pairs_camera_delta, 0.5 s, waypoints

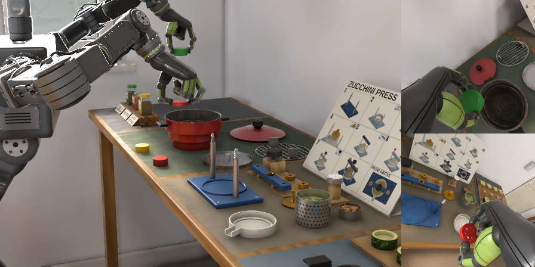R -48 -65 1510, 2 96 27, 100 0 -6, 20, tips 16 22 107, 17 71 108, 7 44 64, -10 42 57, -22 42 52. L -66 -277 2060, 1 96 27, -92 11 -37, 39, tips 14 -19 124, 24 -73 126, 6 -72 125, -10 -43 56, -22 -42 51. Base. Camera 611, -1 -96 -27

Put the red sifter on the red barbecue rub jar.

R: position x=+0 y=+0 z=+0 grip=-15 thumb thumb_x=+0 thumb_y=+4 thumb_z=-1 index index_x=+0 index_y=-4 index_z=-1 middle middle_x=+0 middle_y=+0 middle_z=+1 ring ring_x=+0 ring_y=-1 ring_z=+0 little little_x=+0 little_y=+0 little_z=+0 | L: position x=+0 y=+0 z=+0 rotation rx=-0.1 ry=+0.1 rz=+0.0 grip=-15 thumb thumb_x=+2 thumb_y=-17 thumb_z=-4 index index_x=-1 index_y=+9 index_z=-1 middle middle_x=+0 middle_y=+8 middle_z=-2 ring ring_x=+0 ring_y=+0 ring_z=+0 little little_x=+0 little_y=+0 little_z=+0 | base forward=+44 left=+59 turn_left=+8.1
